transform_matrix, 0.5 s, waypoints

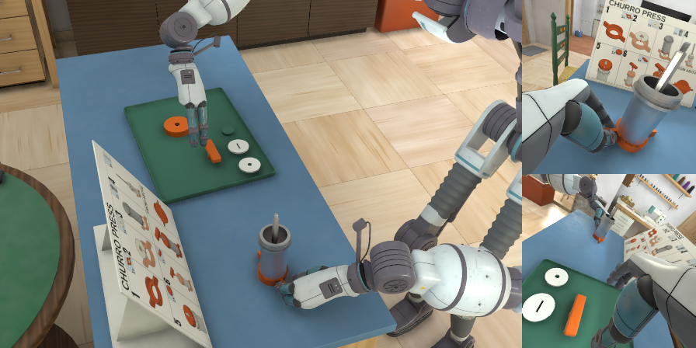R 600 -520 120, 2 4 -100, 44 90 4, 100, tips 21 -3 153, 34 118 155, 9 118 154. L 673 -35 19, 3 -72 -70, -100 -5 0, 0, tips 21 -48 153, 25 -70 155, 8 -56 78. Base. Camera 1216 551 1065, -46 -58 -67, -80 60 3
right matrix: -0.898 0.439 0.020 0.600 0.440 0.897 0.040 -0.520 0.000 0.044 -0.999 0.120; gripper: 0.100; thumb: 0.021 -0.003 0.153; index: 0.034 0.118 0.155; middle: 0.009 0.118 0.154
left matrix: 0.038 -0.999 0.035 0.673 -0.697 -0.051 -0.715 -0.035 0.716 0.003 -0.698 0.019; gripper: 0.000; thumb: 0.021 -0.048 0.153; index: 0.025 -0.070 0.155; middle: 0.008 -0.056 0.078
base: 0.000 0.000 0.000

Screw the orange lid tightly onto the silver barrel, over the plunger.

right matrix: -1.000 -0.003 -0.001 0.577 -0.003 1.000 0.001 -0.671 0.001 0.001 -1.000 0.068
left matrix: 0.037 -0.999 0.035 0.673 -0.697 -0.051 -0.715 -0.035 0.716 0.002 -0.698 0.020; thumb: 0.023 -0.060 0.149; index: 0.027 -0.057 0.150
